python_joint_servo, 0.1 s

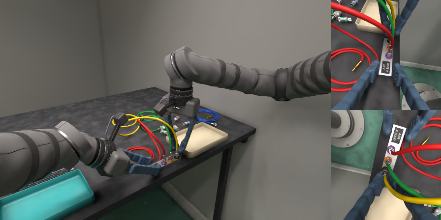R joints 42 52 -45 115 113 -131 4, 459 -296 50, 1 -1 -100, 100 4 1, 6. L joints 79 3 -112 61 -40 53 -106, 499 -201 25, -31 -75 -59, -92 38 -1, 27. Camera 233 183 396, 46 -80 -39, -86 -50 1
right.servo_j([0.733, 0.911, -0.785, 1.999, 1.979, -2.289, 0.063])
right.gripper.move(0.006)
left.servo_j([1.373, 0.049, -1.958, 1.062, -0.691, 0.929, -1.853])
left.gripper.move(0.027)

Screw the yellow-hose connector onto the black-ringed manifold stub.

right.servo_j([0.792, 0.947, -0.872, 2.009, 1.970, -2.216, 0.641])
right.gripper.move(0.000)
left.servo_j([1.374, 0.049, -1.960, 1.060, -0.692, 0.929, -1.850])
left.gripper.move(0.017)
